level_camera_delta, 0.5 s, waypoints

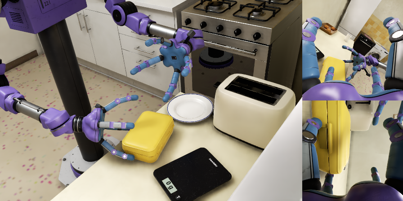R -151 731 823, 99 14 -5, 7 -70 -71, 195, tips 0 -110 179, 109 0 179, 0 110 179, -109 0 179. L -36 552 901, -55 -1 -84, -17 -98 12, 195, tips 0 110 179, 110 0 179, 0 -110 179, -110 0 179. Camera 832, -7 60 80, 99 11 0

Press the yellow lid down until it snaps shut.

R500500500500500500500t500500500i500500501m500501500r501499501 L477525511505508501500m500500500r500500500
